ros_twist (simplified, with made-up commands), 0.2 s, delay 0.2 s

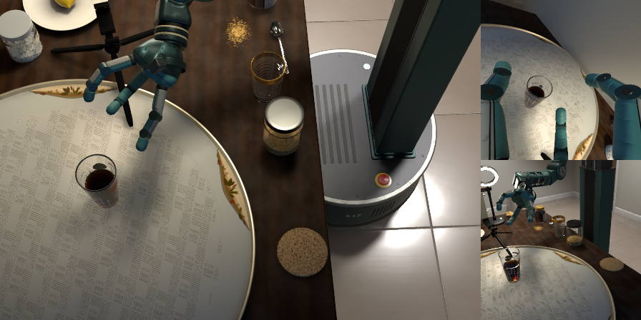R 568 348 235, 73 57 -38, 63 -78 1, 100, tips 0 -88 152, 44 25 153, -32 18 152. Camera 371 948 1294, -2 -42 -91, -100 4 0

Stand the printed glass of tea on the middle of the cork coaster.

twist: {linear: {x: 0.003, y: 0.001, z: 0.001}, angular: {x: 0.00, y: 0.00, z: 0.00}}
gripper: {position: 0.100}
thumb: {thumb_x: 0.000, thumb_y: 0.000, thumb_z: 0.000}
index: {index_x: 0.000, index_y: 0.000, index_z: 0.000}
middle: {middle_x: 0.000, middle_y: 0.000, middle_z: 0.000}
